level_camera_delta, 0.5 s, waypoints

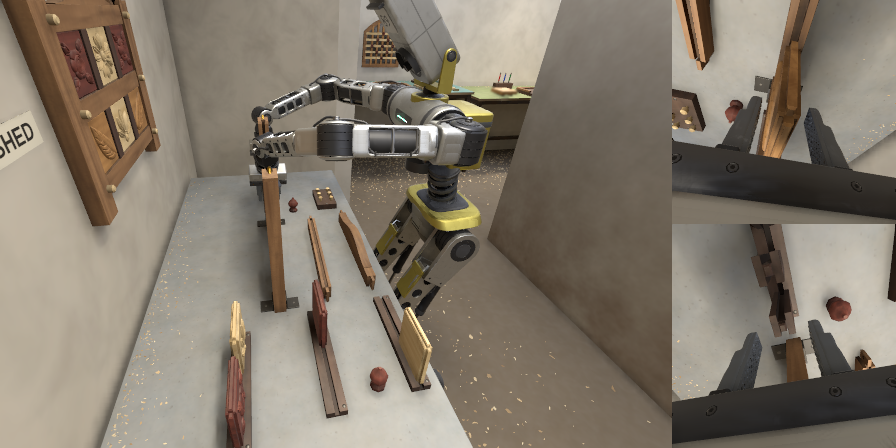R -251 534 1240, 0 100 0, 98 0 21, 50. L -204 524 1012, -8 94 33, -98 -1 -21, 46. Base. Camera 695, 1 53 85, 100 -3 0

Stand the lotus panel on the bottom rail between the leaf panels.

R500499500 L500472499501500501509 B500500500
